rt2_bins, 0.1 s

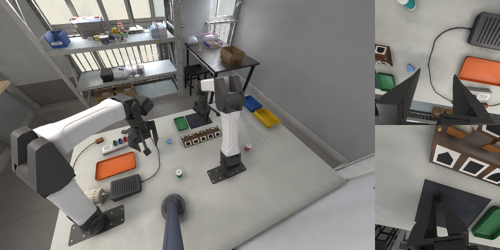R 408 -352 18, 0 0 -100, -50 87 0, 16. L 261 40 117, 4 -5 -100, 3 100 -5, 75. Camera -88 -28 641, 60 -23 -76, -36 -93 0

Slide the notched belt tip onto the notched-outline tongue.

0 128 128 127 128 129 125 233 128 128 128 128 128 128 0
